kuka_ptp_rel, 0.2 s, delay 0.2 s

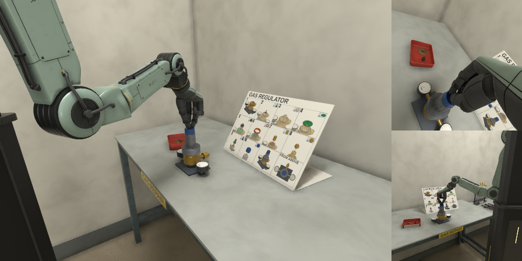R joints -60 3 105 3 -70 -3, 318 462 987, 0 2 -100, 45 89 2, 0, tips 19 50 147, 30 64 149, 8 64 149, -14 48 79. Torso joints 834. Base. Camera 365 -385 1235, -3 95 -31, 100 1 -6

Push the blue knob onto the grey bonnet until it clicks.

PTP_REL {A1 0.02, A2 -0.01, A3 0.06, A4 0.02, A5 -0.04, A6 -0.02}
GRIP(0.4)
SET_thumb({thumb_x -0.2, thumb_y -3.5, thumb_z 1.9})
SET_index({index_x 0.8, index_y 2.3, index_z 1.0})
SET_middle({middle_x 0.1, middle_y 1.1, middle_z 0.5})
SET_ring({ring_x 0.0, ring_y 0.2, ring_z -2.6})
